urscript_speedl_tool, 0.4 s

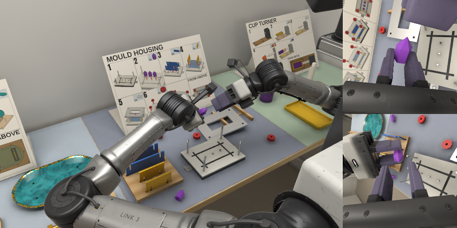R 141 495 729, -82 57 0, 40 57 71, 29. L 71 535 727, 38 63 68, 45 52 -73, 21. Base. Camera 693, -1 59 81, 100 1 0

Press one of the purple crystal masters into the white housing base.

speedl(in_tool([0.000, 0.000, 0.000, 0.00, 0.00, 0.00]), a=5) # right
rq_move(176) # right
speedl(in_tool([0.026, 0.008, 0.000, 0.08, 0.08, 0.13]), a=5) # left
rq_move(255) # left
set_base([0.000, 0.000, 0.000])
